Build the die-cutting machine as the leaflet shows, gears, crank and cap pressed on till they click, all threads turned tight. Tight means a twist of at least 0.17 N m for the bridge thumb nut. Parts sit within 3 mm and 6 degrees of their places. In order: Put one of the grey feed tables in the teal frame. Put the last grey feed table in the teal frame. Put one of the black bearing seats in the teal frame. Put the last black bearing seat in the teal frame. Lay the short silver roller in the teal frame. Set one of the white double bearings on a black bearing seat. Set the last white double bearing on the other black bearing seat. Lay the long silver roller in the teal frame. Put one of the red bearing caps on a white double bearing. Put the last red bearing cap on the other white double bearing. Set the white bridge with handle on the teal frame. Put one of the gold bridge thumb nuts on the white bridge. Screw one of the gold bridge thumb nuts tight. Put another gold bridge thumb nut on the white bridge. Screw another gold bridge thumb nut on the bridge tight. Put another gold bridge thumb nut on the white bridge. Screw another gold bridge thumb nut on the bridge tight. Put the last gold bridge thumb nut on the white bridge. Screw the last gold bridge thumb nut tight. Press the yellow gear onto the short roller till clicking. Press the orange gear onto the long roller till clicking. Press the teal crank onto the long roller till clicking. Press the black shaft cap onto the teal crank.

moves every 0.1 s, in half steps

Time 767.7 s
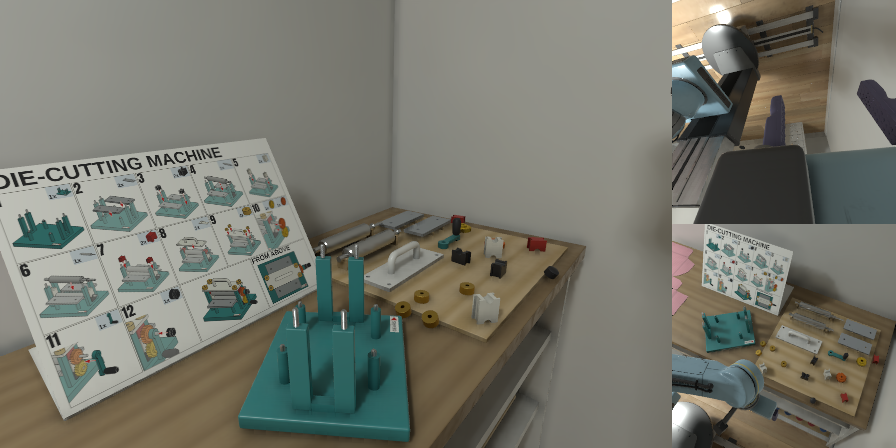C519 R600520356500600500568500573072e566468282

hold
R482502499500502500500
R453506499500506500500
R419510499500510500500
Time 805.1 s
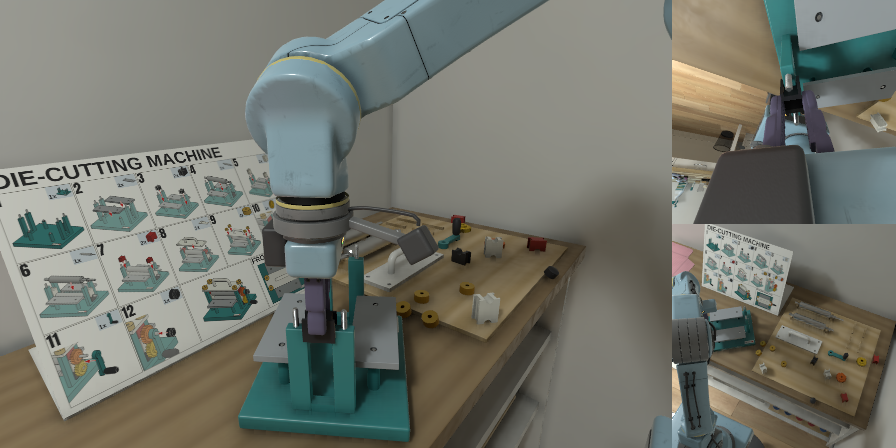C519 R493554329499600500512500599018e567468334

R500510500
R500510500
R500512500
R500512500
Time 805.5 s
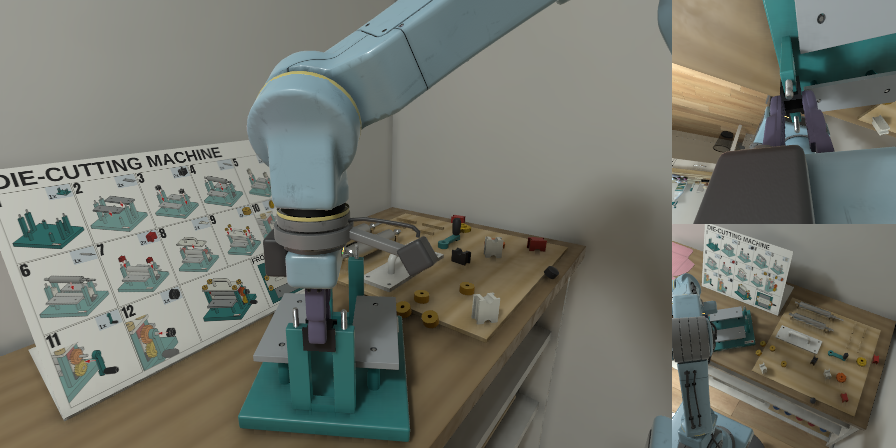C519 R493556329499600500512500599018e566469335

R500510500
R500510500
R500512500
R500512500
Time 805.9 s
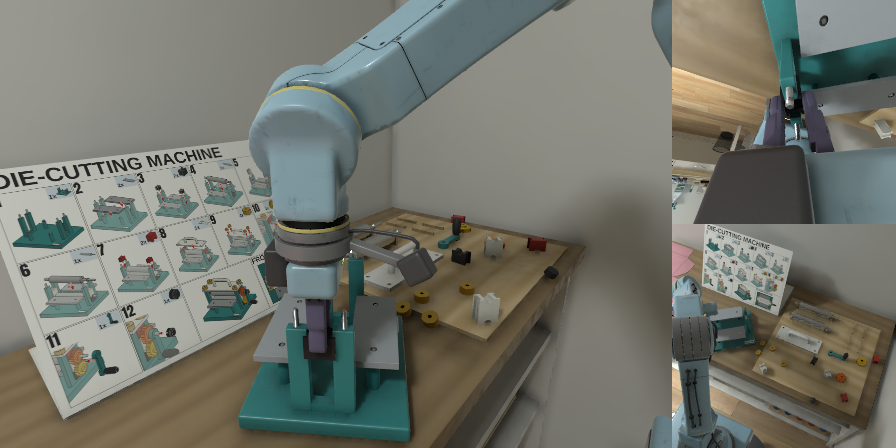C519 R493559329499600500512500599018e565469335

R500510500
R500510500
R500512500
R500512500
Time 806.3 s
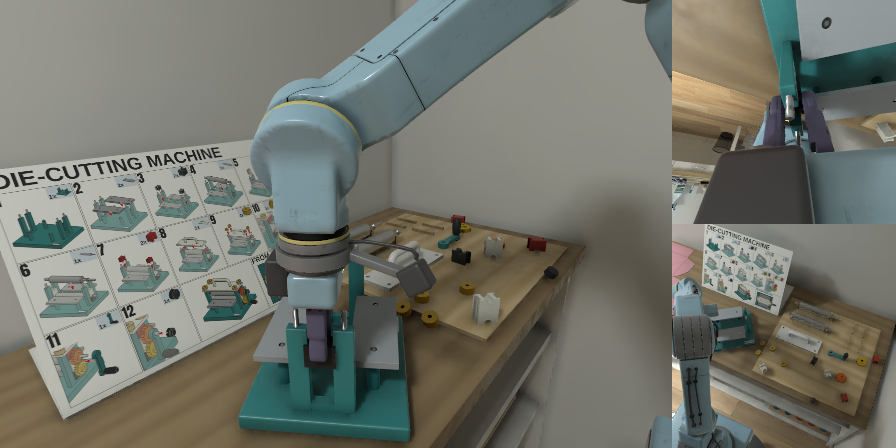C519 R493561329499600500512500599018e564470336

R500510500
R500510500
R500510500
R500508500
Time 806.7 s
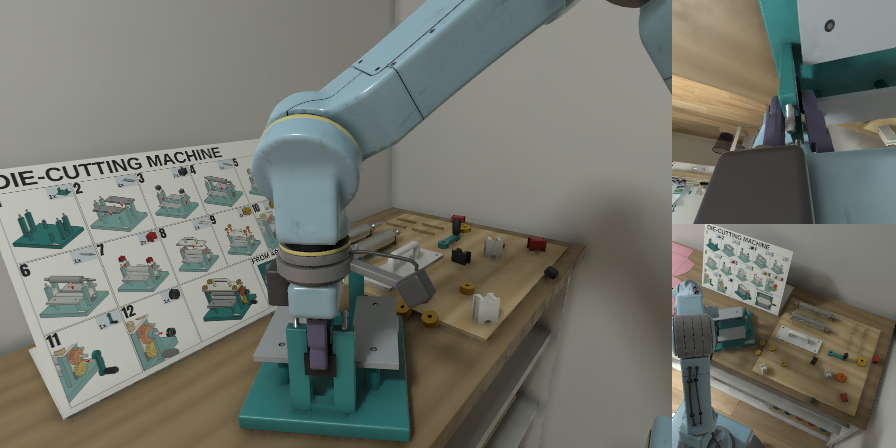C519 R493563329499600500512500599018e563471336

R500506500
R500506500
R500508500
R500506500
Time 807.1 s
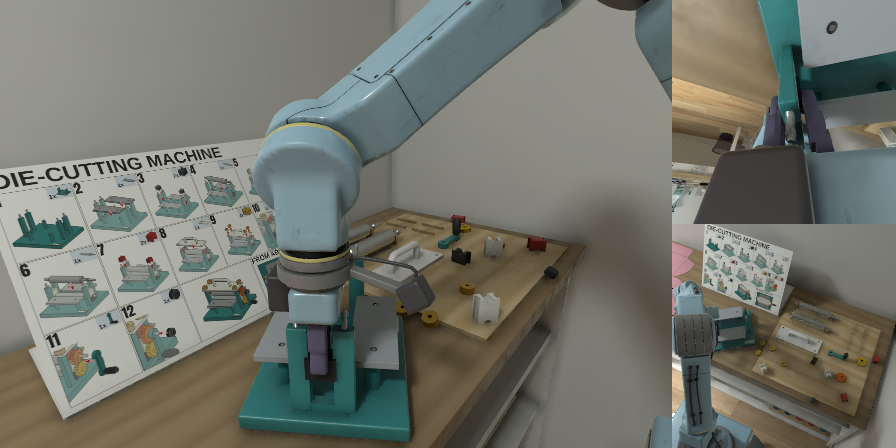C519 R493565329499600500512500599018e563471336

R500504500
hold
hold
hold
R500500500500500500510
